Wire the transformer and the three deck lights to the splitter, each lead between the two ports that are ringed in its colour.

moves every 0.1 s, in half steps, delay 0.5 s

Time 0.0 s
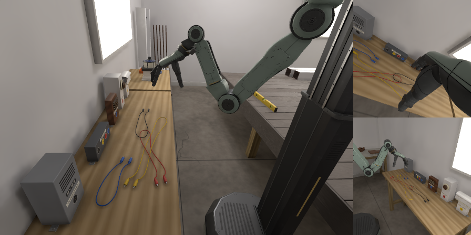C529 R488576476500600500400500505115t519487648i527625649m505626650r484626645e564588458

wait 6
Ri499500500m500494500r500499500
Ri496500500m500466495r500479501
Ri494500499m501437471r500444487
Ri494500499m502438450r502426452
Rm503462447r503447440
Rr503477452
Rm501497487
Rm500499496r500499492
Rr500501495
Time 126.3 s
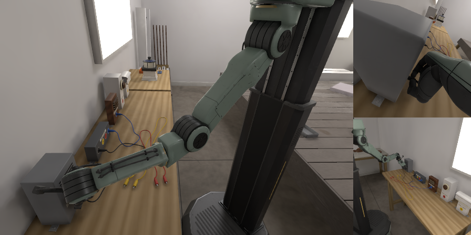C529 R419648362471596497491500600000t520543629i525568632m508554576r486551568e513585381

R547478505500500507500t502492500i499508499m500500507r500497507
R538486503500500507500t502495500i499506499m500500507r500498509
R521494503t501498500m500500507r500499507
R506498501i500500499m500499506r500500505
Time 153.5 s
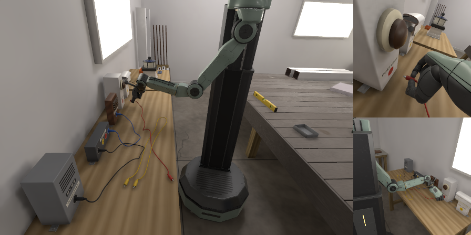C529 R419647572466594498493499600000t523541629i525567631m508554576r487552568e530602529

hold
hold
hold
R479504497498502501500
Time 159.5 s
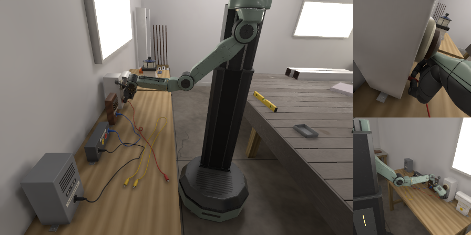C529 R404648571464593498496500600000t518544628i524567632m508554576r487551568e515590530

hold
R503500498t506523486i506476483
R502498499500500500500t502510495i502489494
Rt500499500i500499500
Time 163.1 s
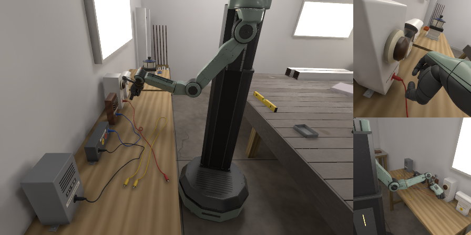C529 R417641572466594498495500600012t522535628i523578631m508553590r487548579e527599529

R534500458502484499500t501496500i500505499
R549500437500476500500
R558500425498470501500
R562500417500468500500
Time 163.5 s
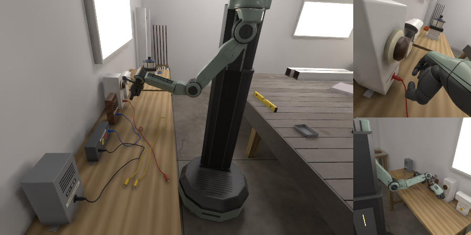C529 R417641572466594498495500600012t522535628i523578631m508553590r487548579e527599529

R564502416499468498500
R564502416499468498500
R562502417499468498500
R564500416499466498500
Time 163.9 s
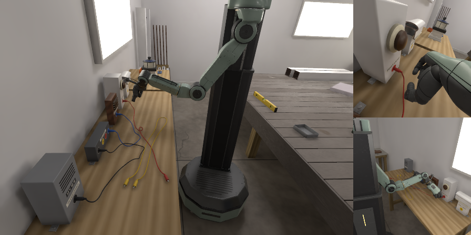C529 R425640561466594494481500598017t522531628i523582630m508553590r487548579e540608525

R564500416497466499500
R564502416497466499500
R561502415499468498500
R561502415499468498500
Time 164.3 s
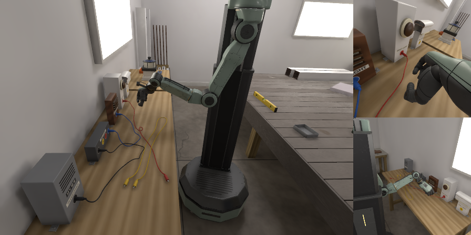C529 R441641540470594485456500590018t523531628i523583630m508553590r487548579e557614521

R562502414497466499500
R564500416497466499500
R562500417499466498500
R561502415499466498500
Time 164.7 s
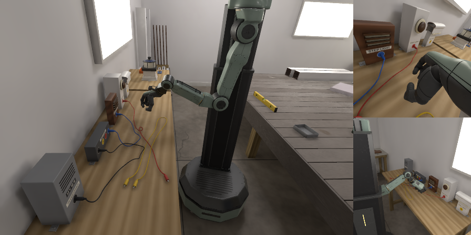C529 R454640521474594478435500576018t523531628i523583630m508553590r487548579e573617519

R562502414497468499500
R562502414497468499500
R561500412497466499500
R561500412499466498500
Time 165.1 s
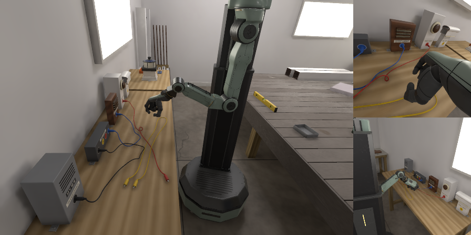C529 R467640504480594473420500560018t523531628i523583630m508553590r487548579e585618520

R562502414499466498500
R562502414497466499500
R562502414497466499500
R561500412499466498500
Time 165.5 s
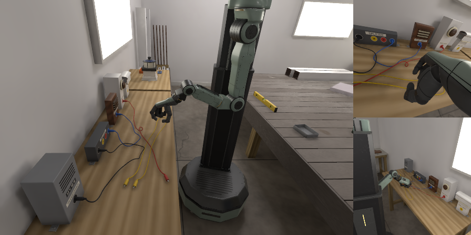C529 R482640483488594469407500536018t523531628i523583630m508553590r487548579e594617524

R561500412498466497500
R561500412498466497500
R561502412499468498500
R561502412497468499500
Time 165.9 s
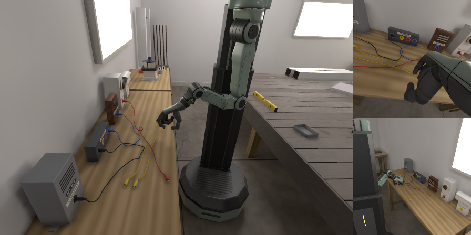C529 R495641466495594467401500514018t523531628i523583630m508553590r487548579e597617528

R561500412497466499500
R561500412499466498500
R563500411499466498500
R563502411498466497500
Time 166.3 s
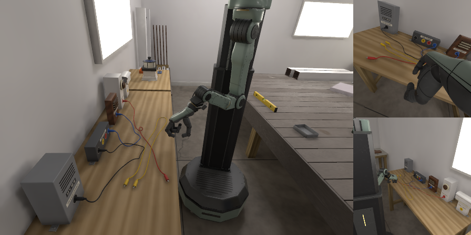C529 R508641447504594467401500489018t523531628i523583630m508553590r487548579e594617529

R563500411498466497500
R562500410499468498500
R562500410499468498500
R563500411499466498500
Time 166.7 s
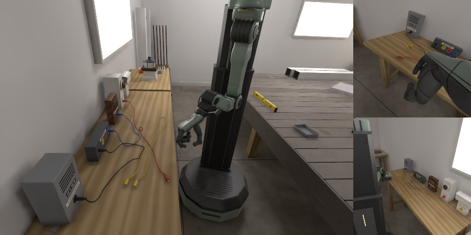C529 R524641426513594469407500462018t523531628i523583630m508553590r487548579e588618526

R563500411499466498500
R563500411499468498500
R562500410497468499500
R563500408497466499500
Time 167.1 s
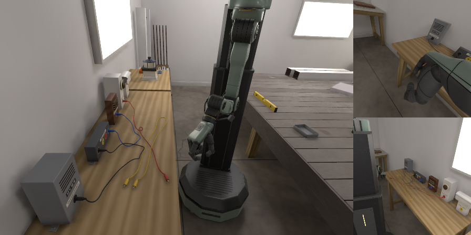C529 R538641406521594473419501441018t523531628i523583630m508553590r487548579e583618516

R565502410499466498500
R563502411499468498500
R563504411499468498500
R561510412499468498500
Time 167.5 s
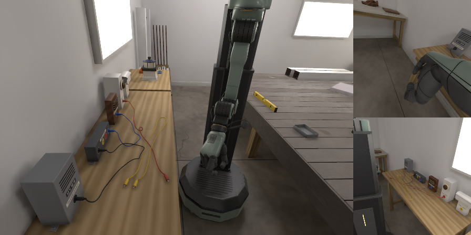C529 R550641390526594479434501425018t523531628i523583630m508553590r487548579e579616502

R557514417497472499500
R547514434497478499500
R533510453499484498500
R518504473499490498500
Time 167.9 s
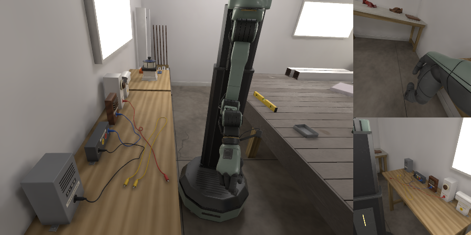C529 R564641371531594486455501410018t523531628i523583630m508553590r487548579e576612486

hold
hold
hold
hold
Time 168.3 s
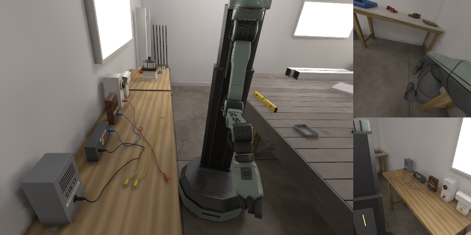C529 R577645354533594493476501403018t523531628i523583630m508553590r487548579e576606472

hold
B500500498
B501500491
B502500481
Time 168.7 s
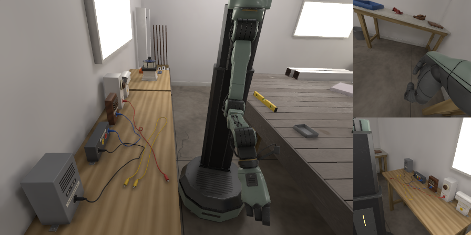C529 R577645353534594493477501403018t523531628i523583630m508553590r487548579e576605471

B502500472
R497502499 B503500464
R496500501 B504500457
B504500450
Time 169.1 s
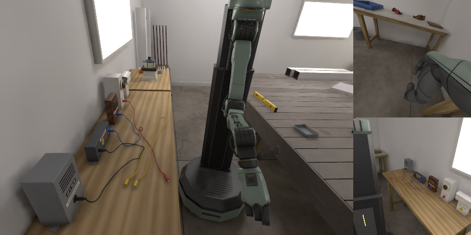C529 R576645353534594493477501403018t523531628i523583630m508553590r487548579e575605471

B505500445
B505500441
B506500438
B506500435
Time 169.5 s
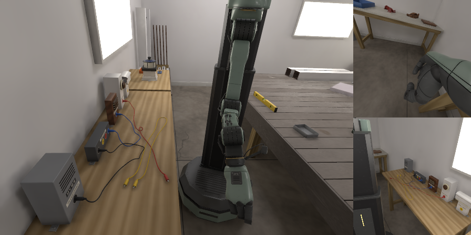C529 R559645354533594489468501405018t523531628i523583630m508553590r487548579e567605472

R498500501 B506500435
B505500436
B505500439
B505500442
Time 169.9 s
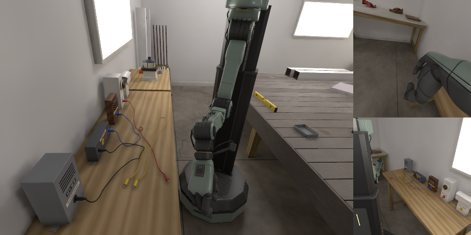C529 R522645361530594483450501414018t523531628i523583630m508553590r487548579e555605474

R502500499 B505500447
B504500452
B504500460
R502498499 B503500467
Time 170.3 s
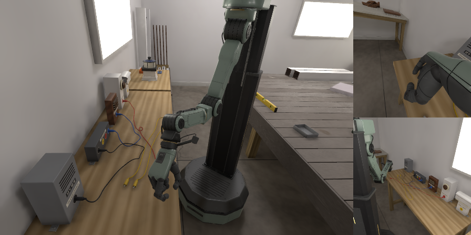C529 R491645373527594478435501424018t523531628i523583630m508553590r487548579e542605480

B502500476
R502500499 B501500484
R503500498
hold
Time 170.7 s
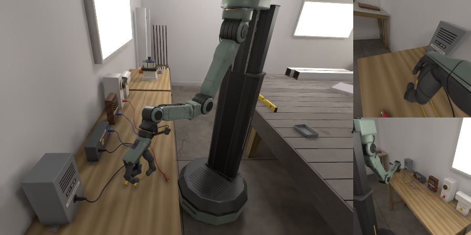C529 R465645389523594474424501435018t523531628i523583630m508553590r487548579e533605486

hold
hold
hold
hold
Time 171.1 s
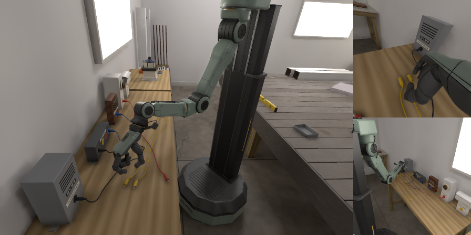C529 R455645396522594473420501440018t523531628i523583630m508553590r487548579e530605488

hold
hold
hold
hold
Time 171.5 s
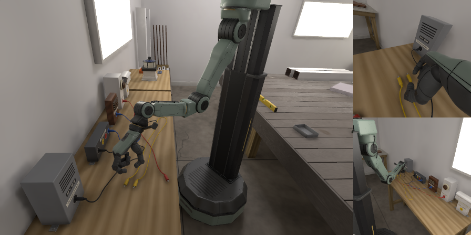C529 R456645396522594473420501440018t523531628i523583630m508553590r487548579e530605488

hold
hold
hold
hold
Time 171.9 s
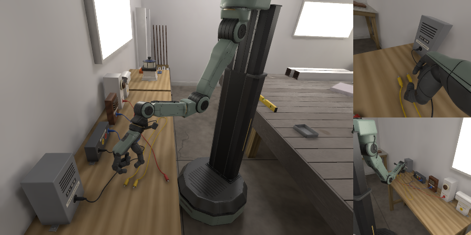C529 R456645396522594473420501440018t523531628i523583630m508553590r487548579e530605488

hold
hold
hold
hold
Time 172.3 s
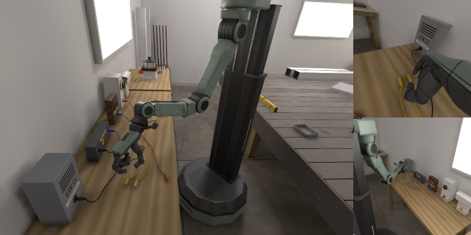C529 R456645396522594473420501440018t523531628i523583630m508553590r487548579e530605488

hold
hold
hold
hold
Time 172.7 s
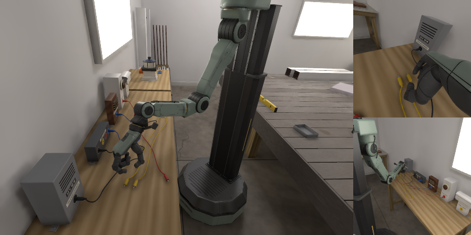C529 R456645396522594473420501440018t523531628i523583630m508553590r487548579e530605488

R510516483
R522532468
R527544462501500502500
R524548464499502503500
